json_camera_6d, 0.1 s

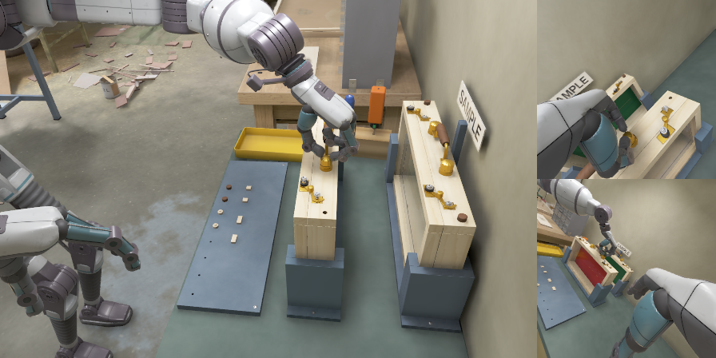R -253 133 563, 33 67 67, 88 -48 4, 119, tips 21 -14 152, 30 130 154, 6 130 155. L 122 -45 874, 6 79 62, -90 -22 37, 1, tips 23 -43 133, 26 -76 135, 9 -54 93. Base. Camera 783, -6 -78 -62
{"right": {"position": [-0.253, 0.133, 0.563], "rotation": [-0.349, -0.569, 0.745, 0.876, -0.481, 0.043], "gripper": 0.119, "thumb": [0.021, -0.014, 0.152], "index": [0.030, 0.130, 0.154], "middle": [0.006, 0.130, 0.155]}, "left": {"position": [0.122, -0.045, 0.874], "rotation": [-0.429, 0.576, -0.696, -0.901, -0.223, 0.371], "gripper": 0.001, "thumb": [0.023, -0.043, 0.133], "index": [0.026, -0.076, 0.135], "middle": [0.009, -0.054, 0.093]}, "base": [0.000, 0.000, 0.000]}

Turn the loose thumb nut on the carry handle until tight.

{"right": {"position": [-0.253, 0.134, 0.563], "rotation": [-0.349, -0.569, 0.745, 0.876, -0.480, 0.044], "gripper": 0.119, "thumb": [0.021, -0.014, 0.152], "index": [0.030, 0.130, 0.154], "middle": [0.006, 0.130, 0.155]}, "left": {"position": [0.121, -0.045, 0.873], "rotation": [-0.043, 0.622, -0.782, -0.997, 0.024, 0.074], "gripper": 0.003, "thumb": [0.024, -0.041, 0.134], "index": [0.027, -0.075, 0.136], "middle": [0.009, -0.054, 0.092]}, "base": [0.000, 0.000, 0.000]}
